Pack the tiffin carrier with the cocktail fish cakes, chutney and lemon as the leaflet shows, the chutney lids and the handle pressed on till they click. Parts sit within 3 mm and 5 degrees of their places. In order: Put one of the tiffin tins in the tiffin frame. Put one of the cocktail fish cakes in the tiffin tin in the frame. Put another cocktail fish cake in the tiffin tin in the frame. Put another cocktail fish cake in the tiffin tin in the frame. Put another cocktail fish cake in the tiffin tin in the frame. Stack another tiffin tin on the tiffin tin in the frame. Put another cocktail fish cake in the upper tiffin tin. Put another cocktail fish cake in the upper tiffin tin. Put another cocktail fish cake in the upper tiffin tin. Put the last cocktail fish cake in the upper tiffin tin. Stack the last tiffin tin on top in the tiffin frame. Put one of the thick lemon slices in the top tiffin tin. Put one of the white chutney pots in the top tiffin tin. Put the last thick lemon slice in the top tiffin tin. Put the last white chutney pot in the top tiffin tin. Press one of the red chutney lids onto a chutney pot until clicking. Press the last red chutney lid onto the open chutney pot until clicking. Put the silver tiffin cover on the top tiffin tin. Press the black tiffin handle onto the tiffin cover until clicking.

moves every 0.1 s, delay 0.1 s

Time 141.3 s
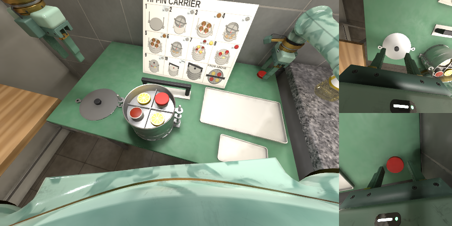C563 R621607359500600499529501596064e615550287 L420564331500600500596500471052e380516271

hold
R500503499
R500506499
R500507500
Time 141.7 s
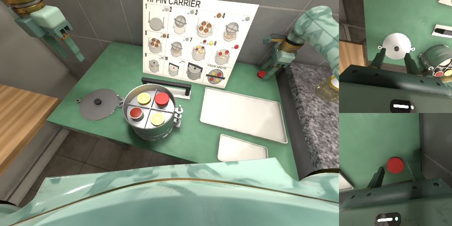C563 R621608359500600499529501596064e615550287 L420564331500600500596500471052e380516271

R500505500
R499503499
hold
hold
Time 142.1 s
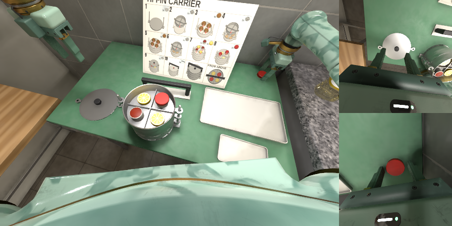C563 R620610359500600499529501596064e614551287 L420564331500600500596500471052e380516271

R500499500500500500470
hold
hold
hold
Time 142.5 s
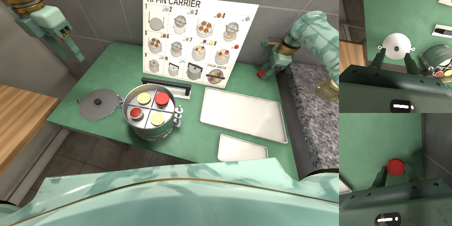C563 R620610359500600499529501596048e614551288 L420564331500600500596500471052e380516271

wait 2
R499484499
R495468497500499500500
R482464490500496500500
R468468483500493500500
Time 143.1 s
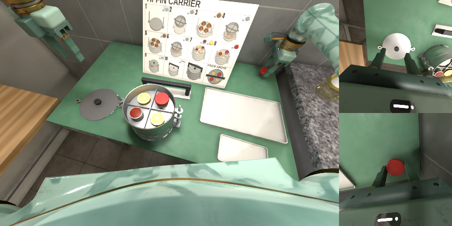C563 R619604359500600499529500596048e616548286 L420564331500600500596500471052e380516271

R459474479500492500500
R456479478499492501500
R454482477498492501500
R453484477498492501500
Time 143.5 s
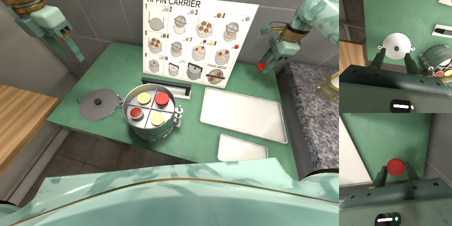C563 R603592351501600501518499598048e621544281 L420564331500600500596500471052e380516271

R453485477499492501500
R453486476499493501500
R452487476499493500500
R452488477499492500500
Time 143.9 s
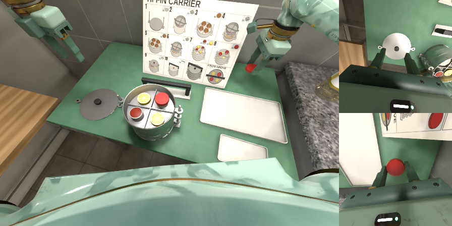C563 R582585341501600500506500600048e622541281 L420564331500600500596500471052e380516271

R452489477499492501500
R452489476499492501500
R452489476500492501500
R451490476499492500500
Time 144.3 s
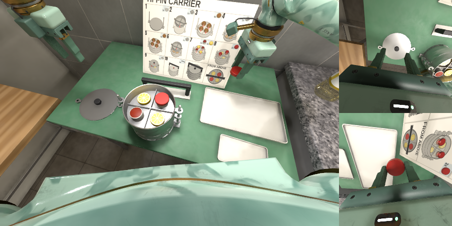C563 R561580331501600500494500600048e617538287 L420564331500600500596500471052e380516271

R451491476499492500500
R451491477500492501500
R452491476499493501500
R452491476499492501500
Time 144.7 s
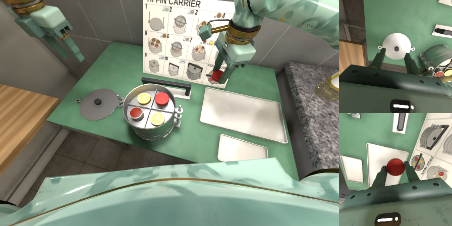C563 R540576321501600500482500598048e607534296 L420564331500600500596500471052e380516271

R452492477500492501500e461492521
R452493476500492500500e458493520
R451493476500492500500
R451493476500493501500
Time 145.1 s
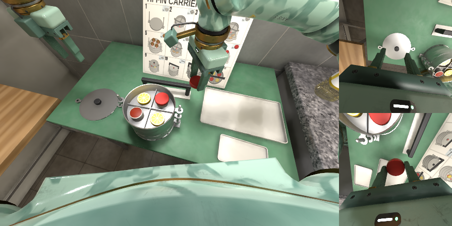C563 R519572310501600500471501596048e589529306 L420563331500600500596500471052e380516271

R452494477500493501500
R452495477499492501500
R451495476499492501500e448497504
R452497476500492501500e450500501
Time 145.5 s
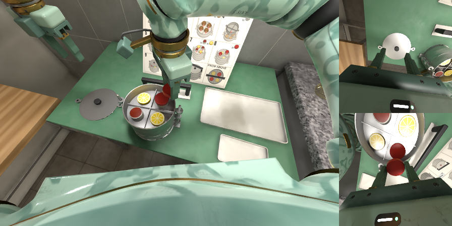C563 R497569300501600499460501592048e568524310 L420563331500600500596500471052e380516271

R452499477500492501500e450500497
R454500478500493501500e452501494
R463504482500494501500e461504493
R474507487500496501500e474508495
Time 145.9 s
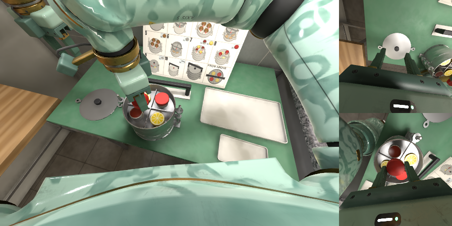C563 R476569290502600499449502586048e545523309 L420564331500600500596500471052e380516271

R487505494500498502500
R496501498500499501500
hold
hold
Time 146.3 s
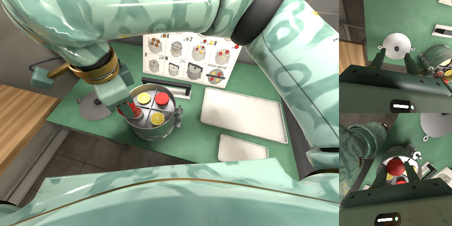C563 R469571286501600499446501584048e537525308 L420563331500600500596500471052e380516271

R500500500
hold
R501500500
R501500500
hold
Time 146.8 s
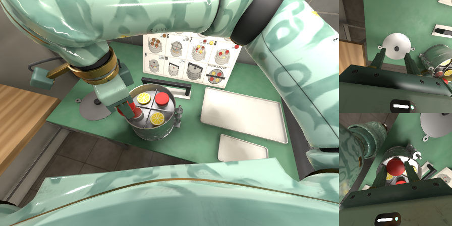C563 R469571286501600499446501584048e538525308 L420563331500600500596500471052e380516271

hold
R506507503
R511514505
R510515504
R504512502
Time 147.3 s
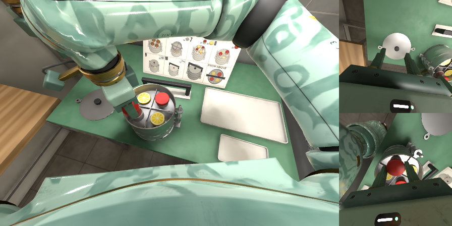C563 R472574288501600499446501584048e540528309 L420563331500600500596500471052e380516271

R501510500
R500509499
R500508499
R500507500
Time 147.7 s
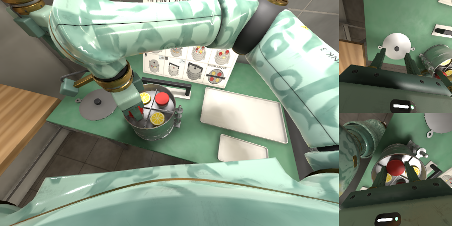C563 R473579288501600499446501584048e541532309 L420563331500600500596500471052e380516271

R500506500
R500505499
R500503499
hold
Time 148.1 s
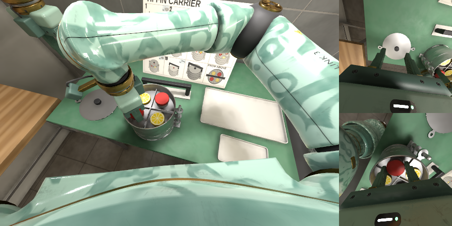C563 R473582289501600499446501584048e541534309 L420563331500600500596500471052e380516271

hold
R500506499
R501508499
R501510499
R500511499
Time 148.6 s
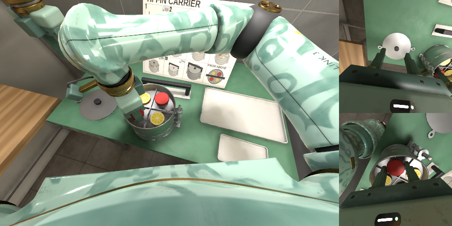C563 R473582289500600500446500584048e541534310 L420563331500600500596500471052e380516271

hold
hold
R501504500
R501500500499500500510e501504500
R501499499499500500509
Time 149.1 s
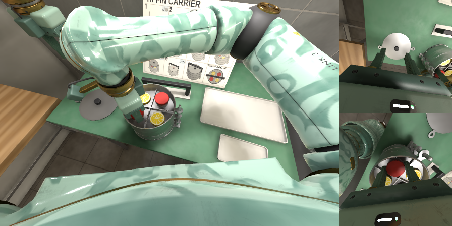C563 R473583289500600500446501584048e541534310 L420563331500600500596500471052e380516271

hold
R500499499
hold
hold
hold
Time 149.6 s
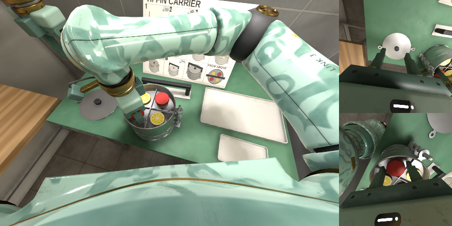C563 R473583288500600499446501584057e542535310 L420564331500600500596500471052e380516271

hold
hold
R500499499
hold
R500499499
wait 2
R500486499
R502474501501501500500 L501501498500500500496
